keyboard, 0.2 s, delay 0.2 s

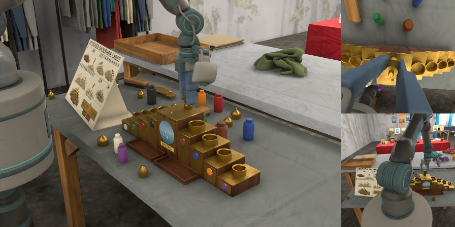R 50 437 1170, 0 100 0, 41 0 -91, 25. Base. Camera 1340, -1 38 92, 100 3 0

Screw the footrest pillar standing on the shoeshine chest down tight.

> z12
